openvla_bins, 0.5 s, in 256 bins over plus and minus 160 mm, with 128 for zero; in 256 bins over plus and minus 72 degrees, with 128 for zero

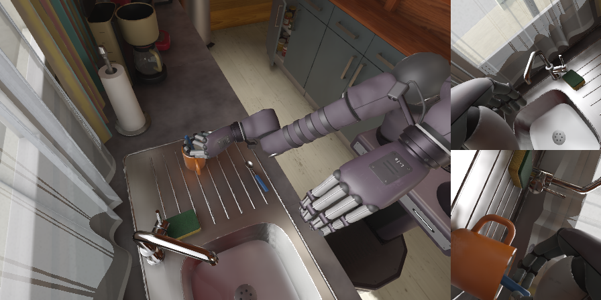R -113 -27 777, -85 -16 51, -45 72 -53, 8, tips 15 29 139, 24 53 140, 7 52 140, -9 37 58, -23 36 52. L 204 89 435, -2 58 82, 93 -30 24, 114, tips 15 24 137, 21 -109 141, 4 -109 141, -13 -110 136, -28 -111 118. Camera 1608, 3 -58 -82

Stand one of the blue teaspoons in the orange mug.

129 128 128 128 128 128 0 127 115 133 129 134 131 129 134 132 128 128 128 128 128 128 128 128 128 128 128 128 255 128 128 128 128 128 128 128 128 128 128 128 128 128 128 128
